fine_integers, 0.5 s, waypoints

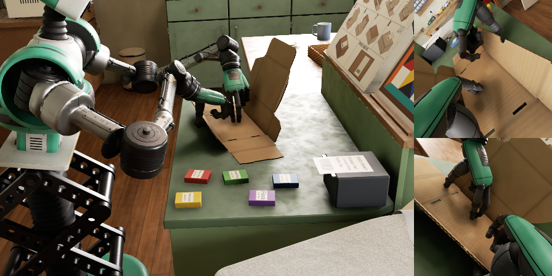R 485 -13 33, 13 5 -99, 93 33 14, 31, tips 16 15 107, 16 78 108, 6 44 74, -10 40 66, -22 39 60. L 559 111 15, 3 -2 -100, -1 100 -2, 96, tips 15 11 123, 24 -106 124, 6 -107 125, -10 -40 66, -21 -39 60. Base. Camera 337 -1266 567, 9 90 -42, 99 -12 -5
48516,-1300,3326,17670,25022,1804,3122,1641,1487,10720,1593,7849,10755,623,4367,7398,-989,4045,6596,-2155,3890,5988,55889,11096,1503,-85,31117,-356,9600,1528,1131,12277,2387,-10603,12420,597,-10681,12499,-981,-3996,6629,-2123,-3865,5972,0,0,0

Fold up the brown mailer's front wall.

53881,-671,4073,17694,25032,1805,2966,1542,1611,10649,1594,7844,10761,623,4345,7323,-987,4067,6580,-2084,3893,5963,55765,11281,-233,14,31345,536,8609,1535,782,12279,2382,-10595,12426,726,-9816,12804,-1002,-4011,6655,-2109,-3946,5926,12,4,1
